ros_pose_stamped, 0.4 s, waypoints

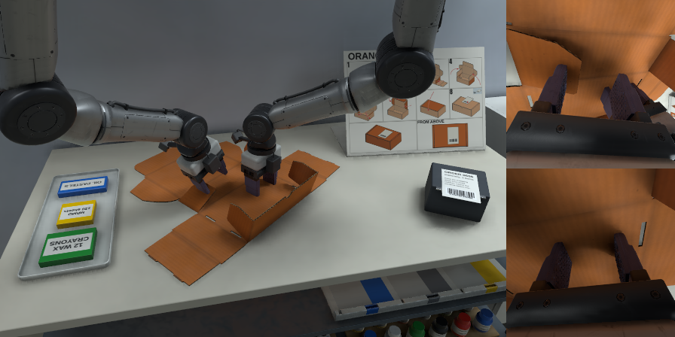R 296 -98 15, 0 0 -100, 44 -90 0, 56. L 322 26 51, 16 -33 -93, 41 -83 37, 56. Base. Camera -447 237 587, 77 -33 -54, -39 -92 -1
right_pose: {position: {x: 0.2962, y: -0.0977, z: 0.0148}, orientation: {x: -0.975, y: -0.224, z: 0.000, w: 0.000}}
right_gripper: {position: 0.0563}
left_pose: {position: {x: 0.3217, y: 0.0256, z: 0.0508}, orientation: {x: 0.957, y: 0.222, z: 0.043, w: 0.183}}
left_gripper: {position: 0.0563}
base: {forward: 0.0000, left: 0.0000, turn_left: 0.000}

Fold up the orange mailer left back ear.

right_pose: {position: {x: 0.2952, y: -0.0978, z: 0.0058}, orientation: {x: -0.974, y: -0.226, z: 0.000, w: 0.000}}
right_gripper: {position: 0.0561}
left_pose: {position: {x: 0.3246, y: 0.0207, z: 0.0349}, orientation: {x: 0.956, y: 0.222, z: 0.045, w: 0.186}}
